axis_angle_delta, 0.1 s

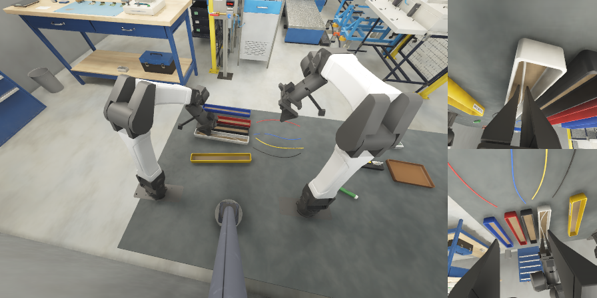R 409 -196 962, 6 53 -84, -100 8 -2, 73. L 373 138 819, -3 -51 -86, 100 -4 -1, 9. Camera -91 7 1431, 53 6 -85, 11 -99 0

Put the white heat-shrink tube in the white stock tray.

right rotation: -0.20 0.14 -0.97 0.1
left position: 0.1 -0.1 0.2; rotation: -0.31 -0.95 -0.07 0.2; gripper: 1.8
